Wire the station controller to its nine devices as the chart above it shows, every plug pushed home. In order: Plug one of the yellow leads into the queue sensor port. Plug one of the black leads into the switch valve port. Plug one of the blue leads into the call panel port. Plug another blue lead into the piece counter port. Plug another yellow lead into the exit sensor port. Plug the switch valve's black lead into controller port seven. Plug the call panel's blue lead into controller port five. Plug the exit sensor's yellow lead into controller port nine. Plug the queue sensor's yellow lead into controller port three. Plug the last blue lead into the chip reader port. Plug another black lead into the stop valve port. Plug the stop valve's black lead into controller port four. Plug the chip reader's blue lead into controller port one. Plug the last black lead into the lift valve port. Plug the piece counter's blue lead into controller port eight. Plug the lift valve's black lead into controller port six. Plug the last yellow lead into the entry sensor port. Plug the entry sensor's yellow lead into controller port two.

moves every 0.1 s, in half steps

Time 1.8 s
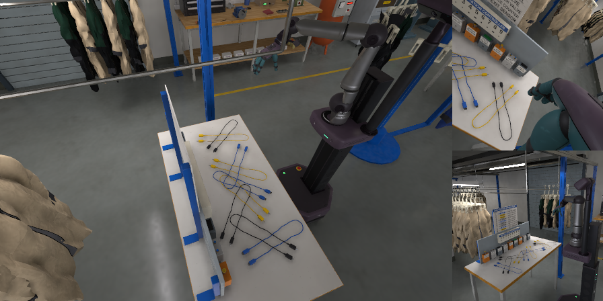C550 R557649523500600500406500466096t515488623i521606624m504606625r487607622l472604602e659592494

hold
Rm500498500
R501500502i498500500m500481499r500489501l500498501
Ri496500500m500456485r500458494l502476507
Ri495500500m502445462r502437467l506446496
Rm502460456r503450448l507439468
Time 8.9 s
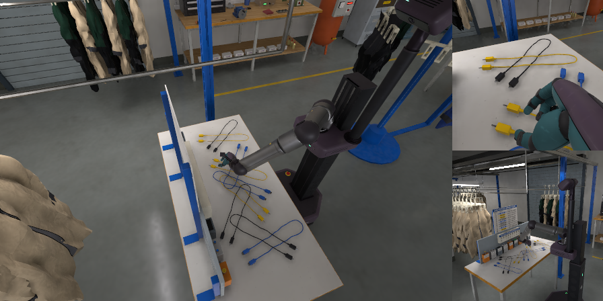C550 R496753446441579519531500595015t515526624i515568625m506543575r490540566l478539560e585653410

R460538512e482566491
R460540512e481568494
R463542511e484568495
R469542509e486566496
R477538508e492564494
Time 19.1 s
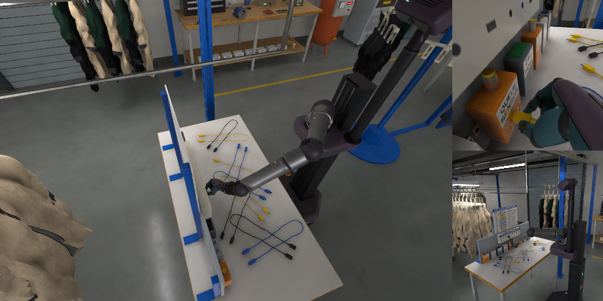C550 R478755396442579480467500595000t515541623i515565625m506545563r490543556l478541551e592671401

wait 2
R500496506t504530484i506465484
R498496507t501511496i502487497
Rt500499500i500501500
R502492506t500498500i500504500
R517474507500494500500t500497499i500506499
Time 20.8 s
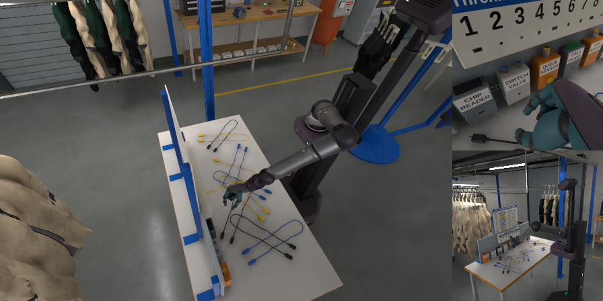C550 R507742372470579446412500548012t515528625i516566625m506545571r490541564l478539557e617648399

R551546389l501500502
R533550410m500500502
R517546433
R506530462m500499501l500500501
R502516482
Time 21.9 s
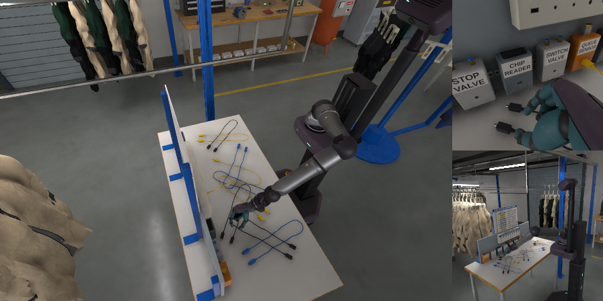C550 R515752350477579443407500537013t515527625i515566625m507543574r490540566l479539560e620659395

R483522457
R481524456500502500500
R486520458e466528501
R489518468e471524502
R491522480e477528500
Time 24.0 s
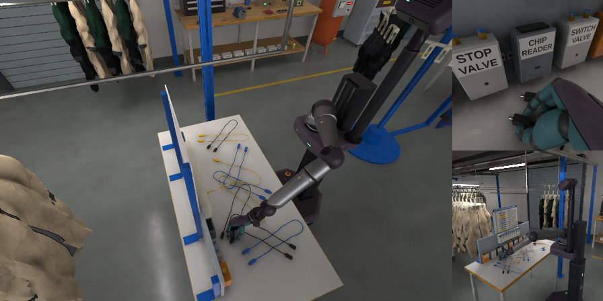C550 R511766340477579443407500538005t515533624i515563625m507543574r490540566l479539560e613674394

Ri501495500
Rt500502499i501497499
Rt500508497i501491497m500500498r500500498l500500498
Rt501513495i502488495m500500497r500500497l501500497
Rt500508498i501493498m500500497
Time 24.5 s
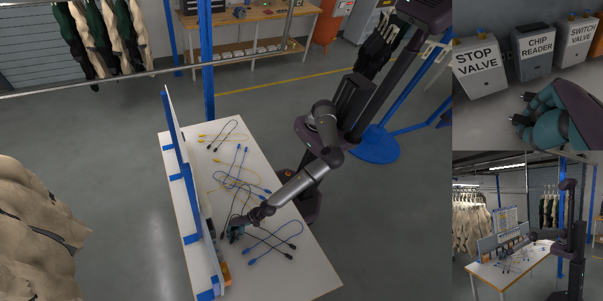C550 R511766340477579443407500538002t516534624i516560625m507544572r490540564l479539557e613674394

Rt500505498i501495498m500500497r500500497l501501497
R501496502m500500497r500500497
Rm500500497l500500498
Rm500500497r500500497l500500498
hold
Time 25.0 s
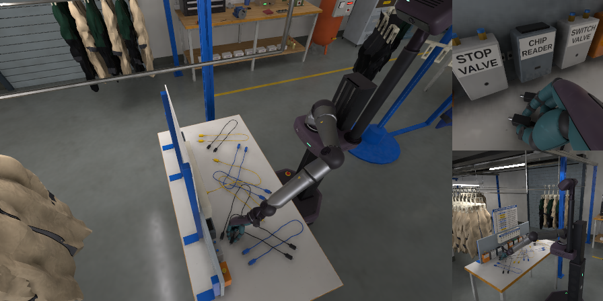C550 R511766340477579443407500538003t515533624i516561625m507544567r490540560l479540554e613674394

R506484506500502500500i500495499m500500497
R515458514500506500500m500501498r499501499l500501499
R523432536498518501500
R525416567498536501500
R519420597498554501500r500501499
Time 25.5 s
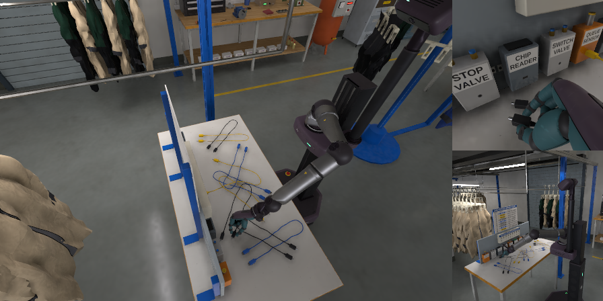C550 R514756346470578446412500548004t515534624i515561625m507545565r490541558l478541553e618666393

R505436623496568501500t501507498i501493498m500500499l500501499
R483462635496578501500t501509498i501491498r500501498
R458488637497582503500t501511497i502490497m500500498r500501498e483512500
R436508620499580503500t501512496i502489496l500500499
R415522591499570503500t501513496i502487495r500501499
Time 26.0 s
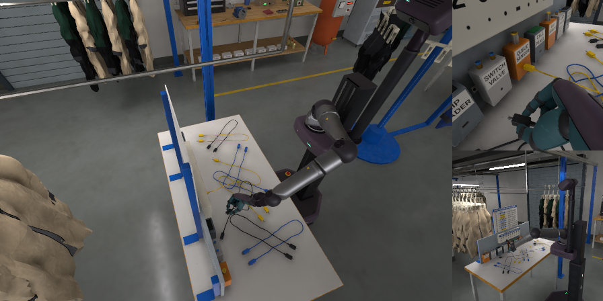C550 R508750369448577463443500582003t516534624i516560625m507545563r490542556l478542551e621663394

R413526555499554503500t501514495i502486495
R422524527501536502500t500509497i501491497
R442518509t500505499i501495499
hold
Rm500500501r500500501l501500501
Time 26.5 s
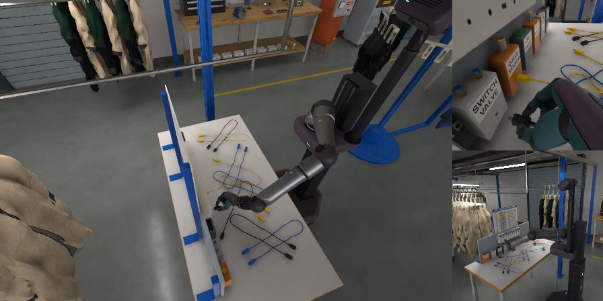C550 R494755376439576478465500594004t515534624i516561625m507545563r490543556l478542551e606673395

hold
R499498503498500501500
hold
hold
hold
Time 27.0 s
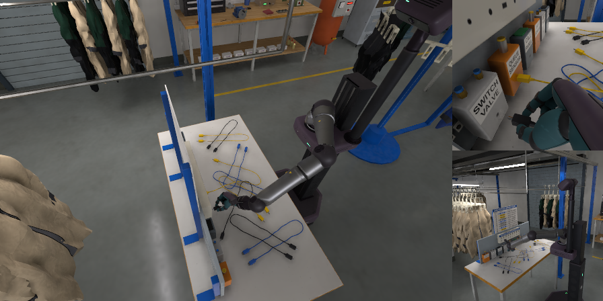C550 R493755376439576477465500594004t515534624i516561625m507545564r490543557l478542552e606674396

hold
R501498502
R496498499501502497500
R488498496502504495500
R484498495504506492500
R481498494503506490500
R484498495
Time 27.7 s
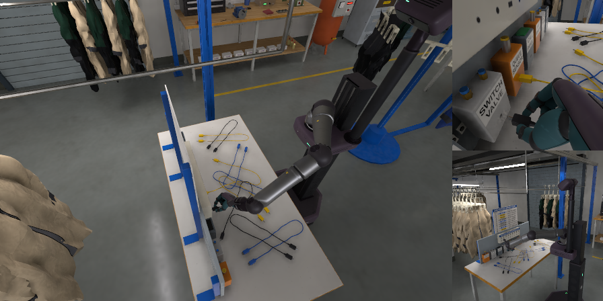C550 R491755375441578480467500595004t515534624i516561625m507545564r490543557l478542552e601675397

R484498495
R486498496
R488498496
R489498498
R489498499
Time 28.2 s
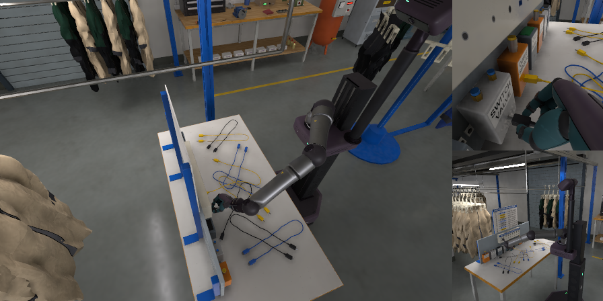C550 R488755374442580481469500595004t515534624i516561625m507545564r490543557l478542552e597677399

Rt502506498i501493498
hold
Rt503508498i501492497
Rt502509498i501490497m500500499r500500499l500500499
Rt502511497i501489496
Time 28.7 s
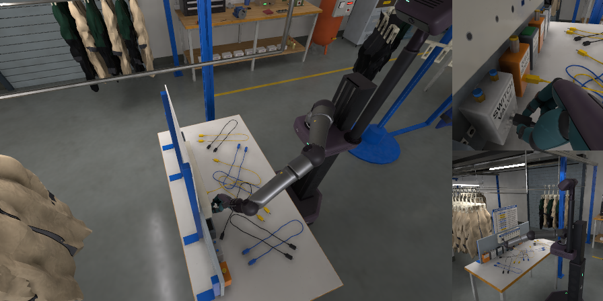C550 R487755374443580481469500595003t515534624i516561625m507545564r490543557l478542552e596677399

Rt503512496i502488496
Rt503518493i503482493
R496496501t505531485i506470485m499500501r500500501l500500501
R494498500t507539478i509461477
R491498499t507539478i509461476r499500500
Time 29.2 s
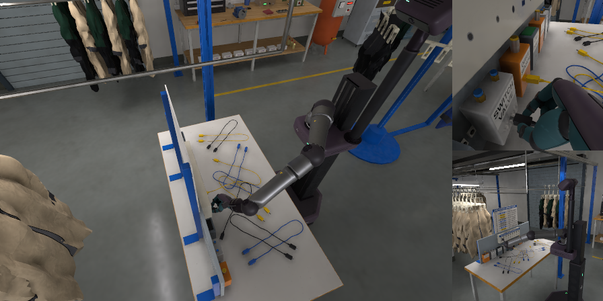C550 R487755374443580481469500595001t515536623i516560625m506545563r490543557l478542552e596677399

R489498498t507539478i509460476m500500499l500500499
Ri509460475
hold
hold
hold
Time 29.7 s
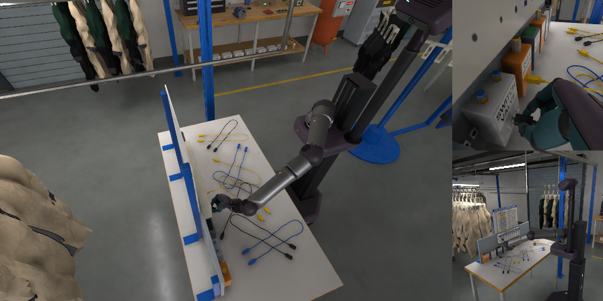C550 R486755374443580481469500595000t513537623i515561625m506545563r489543556l478542551e594678400

hold
R494498494
R490500491
R487500487
R485500486t511536479i510458475r500501499
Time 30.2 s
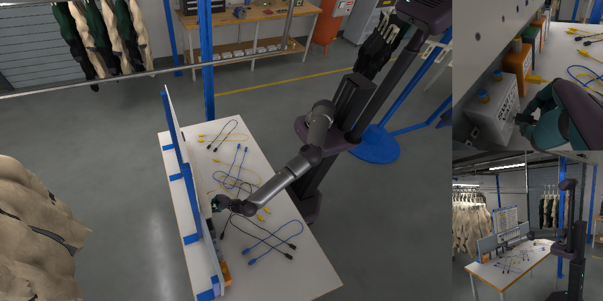C550 R486755373443580482469500595000t513539622i515562625m506545563r489543556l478542551e593679400

hold
Rt508535479i509457475
hold
hold
hold
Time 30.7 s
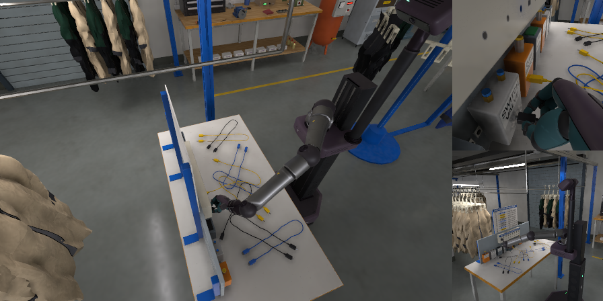C550 R485755372443580482470500595000t510542621i515565625m506545563r489543556l478542551e592680401

hold
R496498501
R498496507
R499496509
hold
hold
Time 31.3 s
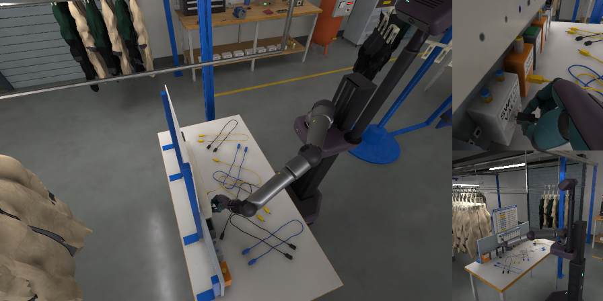C550 R486755373443580481469500595000t511541621i515565625m506545563r489543556l478542551e593679400

hold
hold
R498498505500500500500t507526487i507465484
Rt502509497i502487497
Rt500499500i500501500
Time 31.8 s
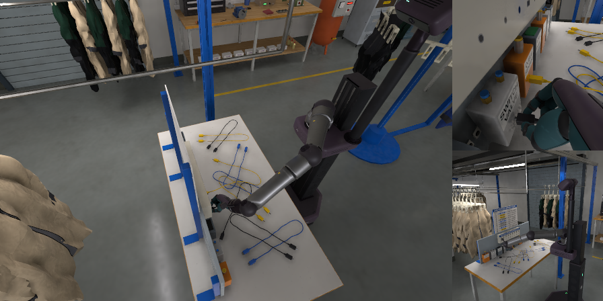C550 R486755373443580481469500595000t511540621i515564625m506544562r489543556l478542551e593679400

R499498503t500498499i500504500
Rt501498500i500504500
Rt501499500
Rt501500500i500499500
Rt501501499i500498500
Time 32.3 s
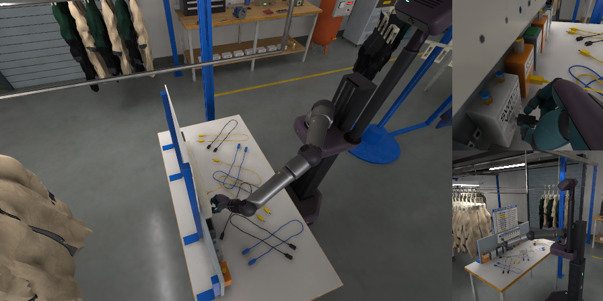C550 R485755373443580481469500595005t510536622i515568626m506544562r489543556l478542551e593679400

hold
R505498507
R508498510t501502499
R510498511
R510496511
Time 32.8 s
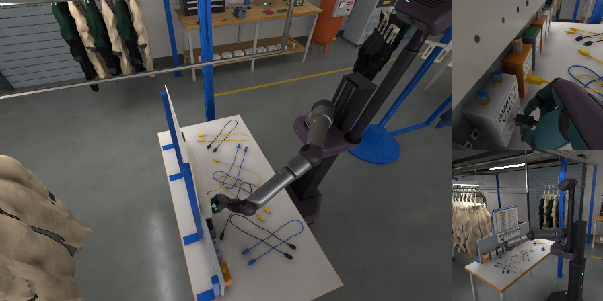C550 R486755374443580481469500595005t511535621i515566626m506544562r489543556l478542551e594678400

R508496510t500503499
Rt500504499
hold
Rt500505498
Rt500506498
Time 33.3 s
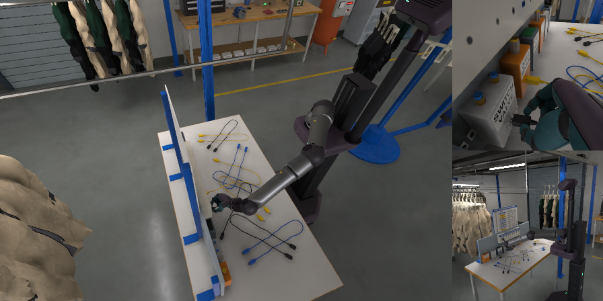C550 R487755374443580481469500595005t511536621i515566626m506544562r489543556l478542551e595677399

Rt500507497
hold
Rt500507497
Rt503492504i500494500m500499512r501497510l501497509
Rt503490504
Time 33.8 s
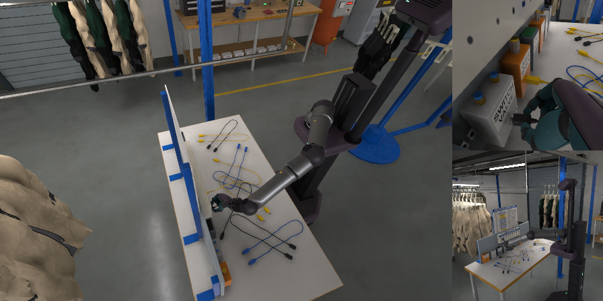C550 R487755374443580481469500595002t511538620i515566626m506544563r490543556l478541551e595677399

Ri500494500r500498508
Rt502496501i501493500
Ri501494500
Ri501493499
Rt501504499i501495498
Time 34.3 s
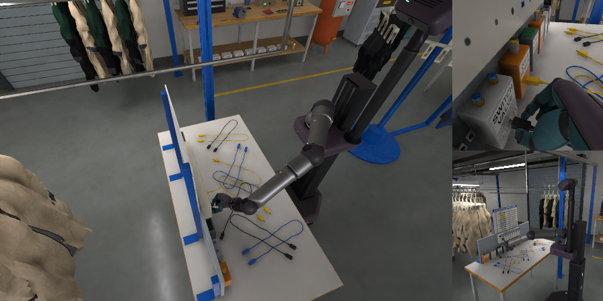C550 R487755375443580481469500595007t515527624i516557626m506543574r490540566l478539560e595677399

Rt501511498i502490496m500500498r500500498l501501498
Rt501517496i502486494m500500497r500500497
Ri503485494m500500497l501501497
Rt501516496i503484494m500500497r500500497
Rm500500497r500500497l501500498
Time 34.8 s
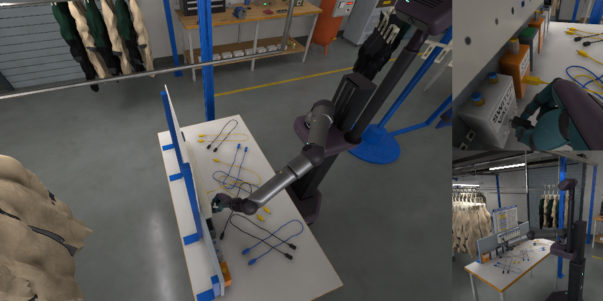C550 R487755375443580481469500595004t515530624i517556626m506544571r490540563l479540557e595677399

Rm500500497l500500498
Rm500500497r500500497l500500498
hold
Rm500500497r500501497l500501498
hold
Rm500500497r500501498l500501498
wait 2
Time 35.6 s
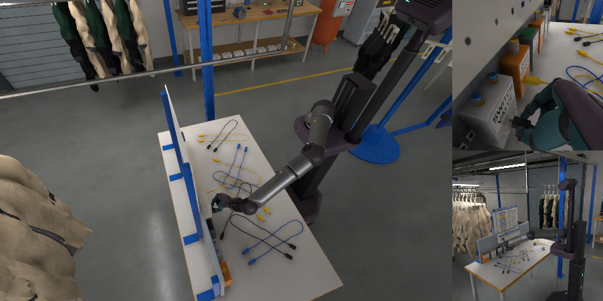C550 R487755375443580481469500595004t515531624i517556626m506544564r490541557l478541552e595677399

R498498501t502519494i503479491m500501499r500502499l500501499
R496498499t504532485i506467481m500501500r500501500l500501500
R491498499t506542478i509459473
R491498499t507542477i510459472r499501500
R490498497i510458471m500500499
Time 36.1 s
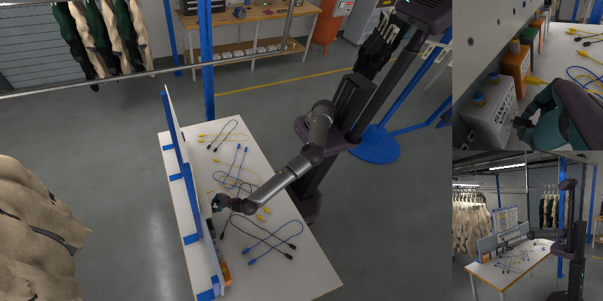C550 R486755375443580482469500595003t513533623i516557626m506545564r490542557l478542552e595677400

Rt508540478i510456470l500500499
Rt509538480r500500499
R496500499
hold
hold
R494500494
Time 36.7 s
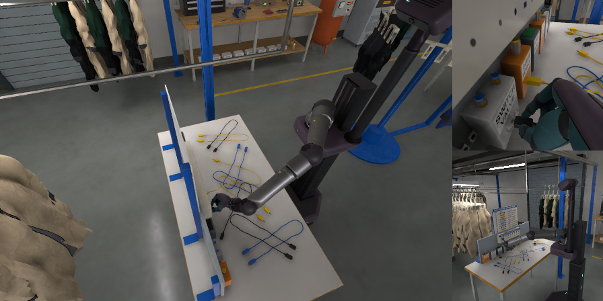C550 R486755374443580482469500595001t512535623i516558626m507545563r490543556l478542551e594678400

R490498489
R488498483
R485498482
R486500484t509537479i510454470
hold
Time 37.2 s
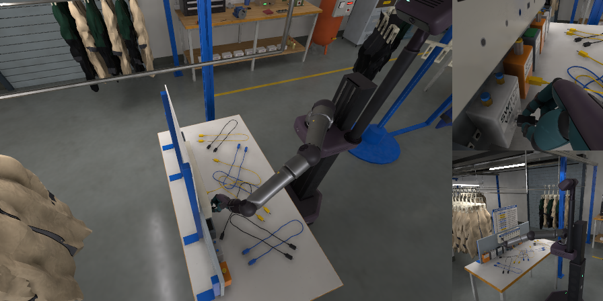C550 R485755373443580482470500595000t509540621i515563627m507545563r490543556l478542551e592680401

hold
hold
Rt511532482i511450469
hold
hold
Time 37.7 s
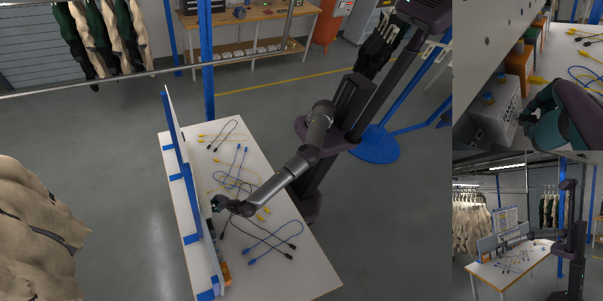C550 R485755373443580482470500595000t508542620i515564627m507545563r490543556l478542551e592680401

hold
hold
hold
R495500504
R498500511
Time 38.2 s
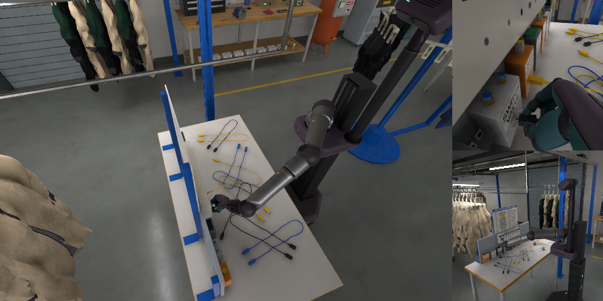C550 R485755373443580482470500595000t508542620i515564627m507545563r490543556l478542551e592680401

R498500511
R499500509
R498500507
hold
hold
Rt509525489i508460481
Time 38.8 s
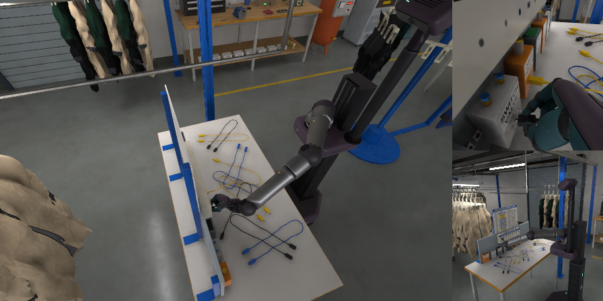C550 R485755373443580481469500595000t508541620i516563627m507545563r490543556l478542551e593678400

Rt503509497i502485496
Rt500499500i500501500
Rt501499499i500505500
Rt501497499i500506499
Rt505493501m500499505r500498504l501498504
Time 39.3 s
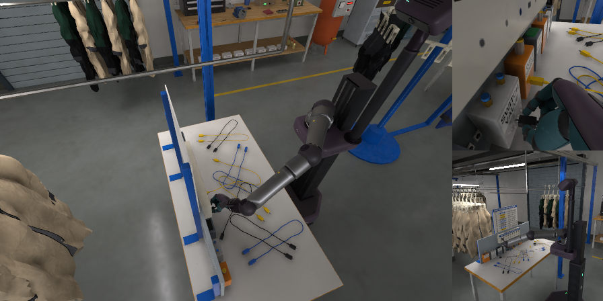C550 R485755373443580481469500595004t507536621i515566626m507545562r490543556l478542551e593678400

Rt507491503i499501499m500499504r500499504l500499503
Rt509491504i500499500m500498507r500498507l501498506
Rt504496502i500498500m500500503l500499503
Rt501500501m500500502r500500504l500500503
R503498503m500500502r500500502l501500502
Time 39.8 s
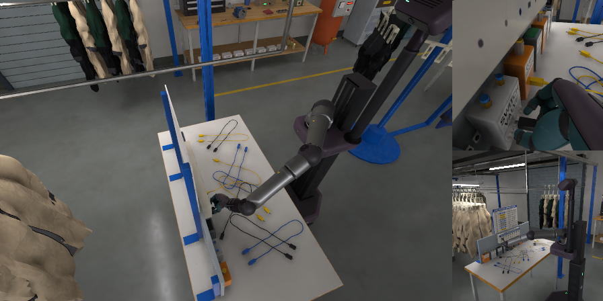C550 R485755374443580481469500595013t516527624i515567626m507543569r490540563l478540557e593678400

R506498506m500500502r500500502l501500502
R509500507m500500502
R512500511m500500502r500500501l500500501
R512500511m500500502
R510498509m500500502
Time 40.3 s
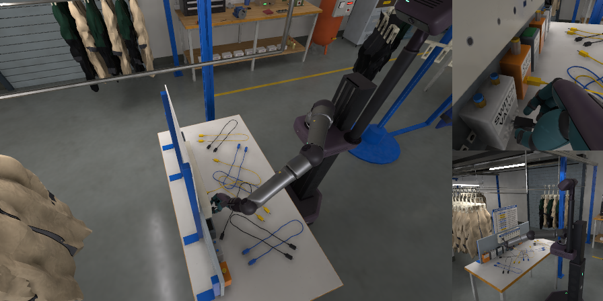C550 R486755375443580481469500595012t515528625i515567626m507542572r490540566l478539559e595677400

hold
Rm499501502
hold
hold
Rt500506500i500494500
hold
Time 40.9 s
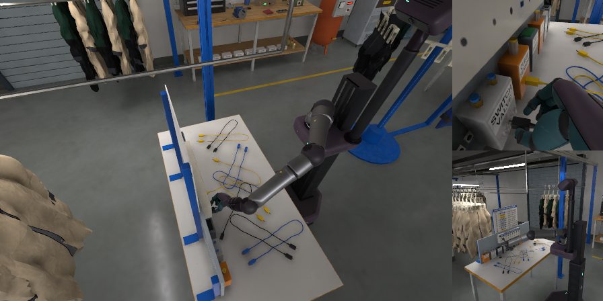C550 R487755375443580481469500595011t515529625i515566626m506543574r490540566l478539559e596677399

Rt500506500i500493500
Rt500500499i501493500
Ri501493499
Rt501507498i501495498
Rt501515497i501492497m500500497r500500498l501500499
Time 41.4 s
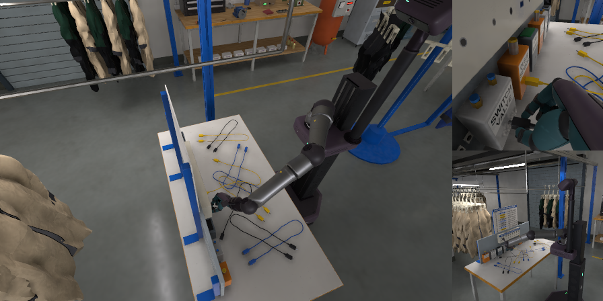C550 R487755376443580481469500595006t515530624i516557626m506544575r490540566l478539559e596677399

Rt502521494i502487495r500500497l501500497
Ri503485494m501500497
Rm501500497r500500497l501500498
Rm500500497r500500497l501500498
Rm500500497l500500498
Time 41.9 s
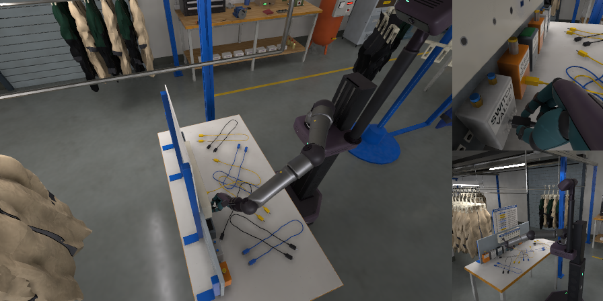C550 R487755375443580481469500595003t515533624i517558626m507544570r490540561l479540556e596677399

R501496502m500500497r500500497l500500498
hold
Rm500500497r500501497l500501498
hold
Rt503517495i501484494m500500497r500501498l500501498
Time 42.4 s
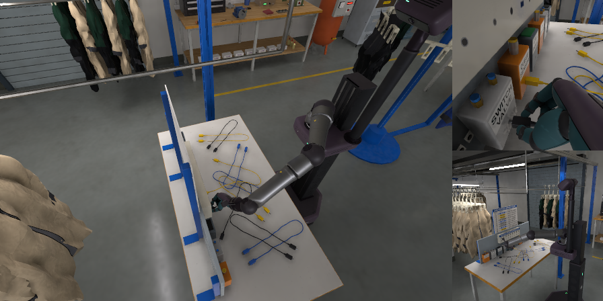C550 R487755375443580481469500595003t515533624i517558626m507544565r490541558l479540553e596677399

hold
hold
Ri503485494m500501499r500501499l500501499
R504498505t504522492i503481492
R508498506t505523492i504480492r499502499
R513498508
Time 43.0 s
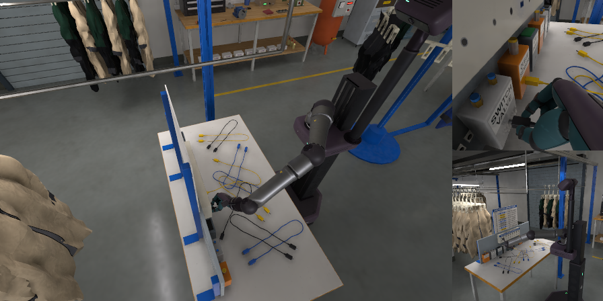C550 R487755375443580481469500595003t515533625i516558625m507545563r490542556l478542551e596676399

R520498510t504523491
R525498510i500478490
R527498510
R525498510
R520498510t503522492i504479491
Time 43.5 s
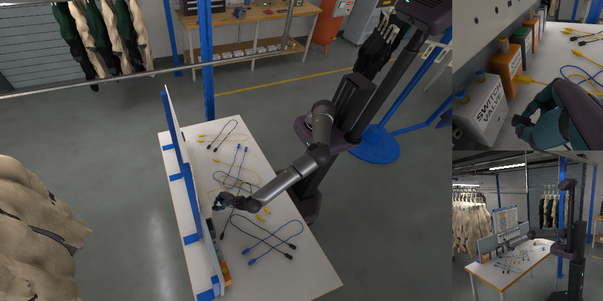C550 R491755377443580481469500595003t517534624i516558625m507545563r490543556l478542551e600674398

R515498507
hold
R506498504
hold
hold
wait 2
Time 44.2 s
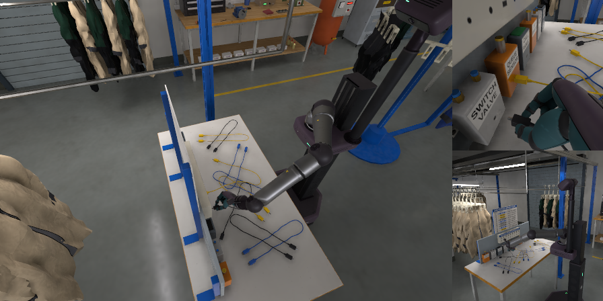C550 R493755378443580481469500595003t517533624i516558626m507545563r490543556l478542551e602673397

R495498498501500497500
R489498493502498495500t501522492
R484498491502498493500
R482498491502498493500
R483498493
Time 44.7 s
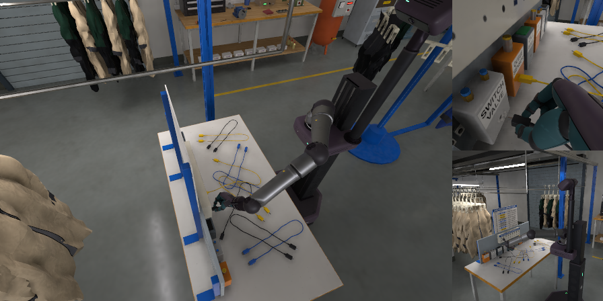C550 R491755376445582482468500595003t517533624i516558626m507545563r490543556l478542551e598674398

R485498494
R486498496
R488496496
R489498498
R491498499t500522492
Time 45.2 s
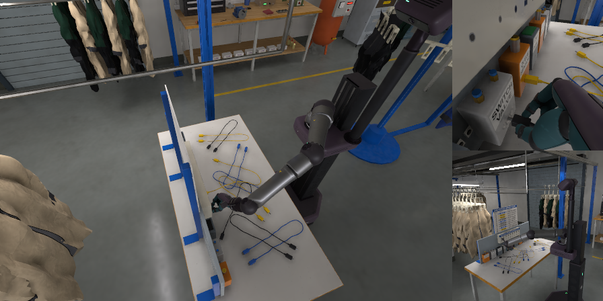C550 R488755375446582482468500595003t517533624i516558626m507545563r490543556l478542551e595676400

R494498500
hold
hold
hold
R497498497t503526490i505474488
R495500493t505538480i508462477r500500501l501500501
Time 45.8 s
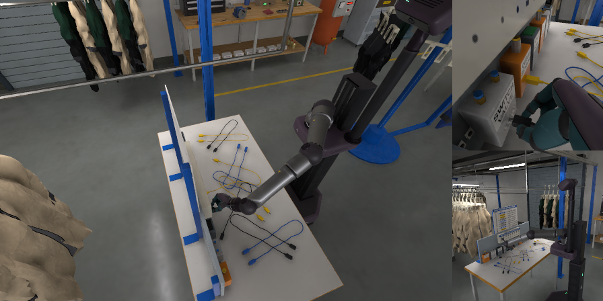C550 R487755375446582482468500595003t515534624i516559626m507545563r490543556l478542551e594676400

R493500492t506542476i509459473
R491500493t506542476i509458473
Ri510457472r500500499
Rt506539478i510456471l500500499
hold
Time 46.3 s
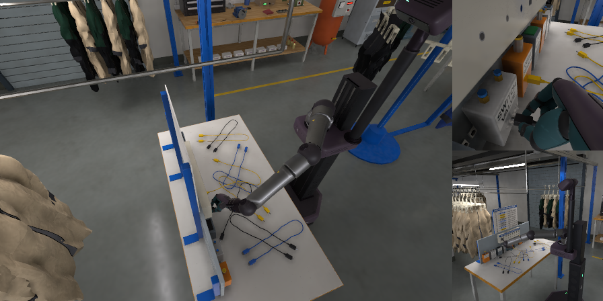C550 R486755374446583483469500595000t514538623i515561626m507545563r490543556l478542551e592678401

Rt508537479i511454470
R495498498500498500500
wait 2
R494498489
R492496484
R488496479
R486498479498498501500t508535481
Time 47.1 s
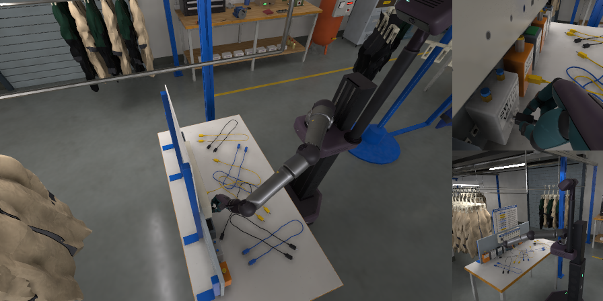C550 R486755373447583483469499595000t513540622i515564626m507545563r490543556l478542551e591679401

R488498483
Rt508531483i512449468
hold
hold
hold
R496498501
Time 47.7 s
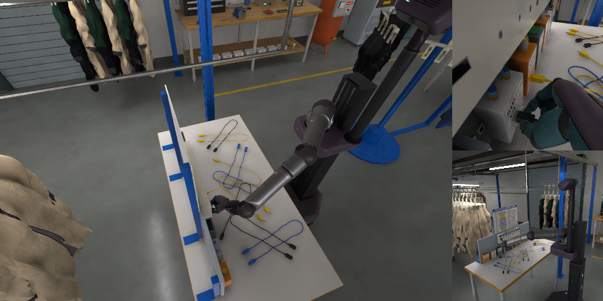C550 R485755372447583483469499595000t514542622i515566626m507545563r490543556l478542551e589681402

R499498509
R498498513
R500498517
hold
hold
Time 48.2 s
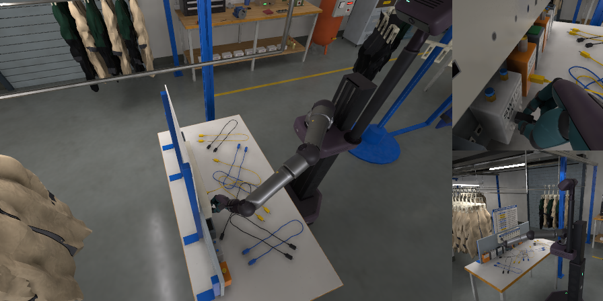C550 R485755372447583482468500595000t515539623i515563626m507545563r490543556l478542551e591678401

hold
R499498511
hold
hold
R499498509t504527488i508461480
R496498508t501510497i502486496
